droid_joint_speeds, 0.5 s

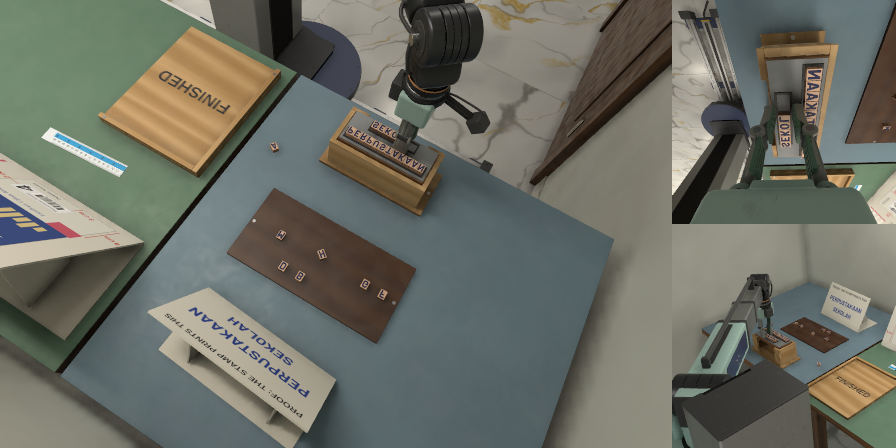R joints 48 89 131 128 0 -89 133, 535 -530 108, 0 0 -100, -1 -100 0, 22. Torso joints 644. Camera 603 -979 743, -13 36 -92, 86 50 7

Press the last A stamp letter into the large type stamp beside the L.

[0.03, 0.04, -0.004, -0.004, 0.00, -0.04, -0.10, 0.73, 0.000]
